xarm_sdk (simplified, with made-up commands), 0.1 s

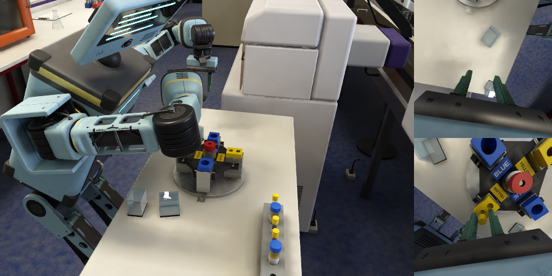R 320 32 132, 0 1 -100, 86 -51 0, 25. L 330 327 196, 0 -1 -100, -100 0 0, 48. Base. Camera 575 -911 727, -15 84 -52, 98 18 1
right.set_servo_cartesian([320.4, 32.0, 132.1, 180.0, -0.5, 59.2])
right.set_gripper_position(194)
left.set_servo_cartesian([329.8, 326.8, 196.1, 179.9, -0.4, -90.3])
left.set_gripper_position(370)
base.move(0.0, 0.0, 0.0)

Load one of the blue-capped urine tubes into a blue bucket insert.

right.set_servo_cartesian([320.2, 31.9, 132.1, 180.0, -0.4, 59.2])
base.move(0.1, 0.0, 0.0)
